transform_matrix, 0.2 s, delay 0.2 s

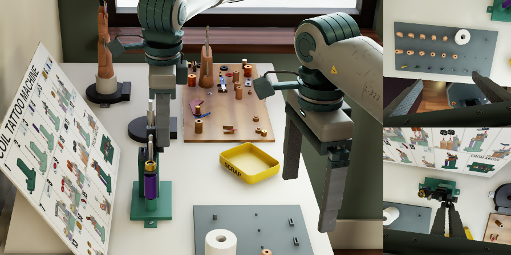R 690 -107 129, 0 -1 -100, -23 -97 1, 8. L 528 196 178, 0 0 -100, 0 -100 0, 128. Base. Camera 914 925 767, -23 -83 -50, -97 25 1
right matrix: 0.974 -0.228 0.001 0.690 -0.228 -0.974 -0.006 -0.107 0.002 0.005 -1.000 0.129; gripper: 0.008
left matrix: 1.000 0.001 -0.002 0.528 0.001 -1.000 0.001 0.196 -0.002 -0.001 -1.000 0.178; gripper: 0.128
base: 0.000 0.000 0.000

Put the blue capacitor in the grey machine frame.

right matrix: 0.974 -0.228 0.001 0.689 -0.228 -0.974 -0.006 -0.108 0.002 0.005 -1.000 0.124; gripper: 0.000
left matrix: 1.000 0.001 -0.002 0.528 0.001 -1.000 0.000 0.196 -0.002 0.000 -1.000 0.177
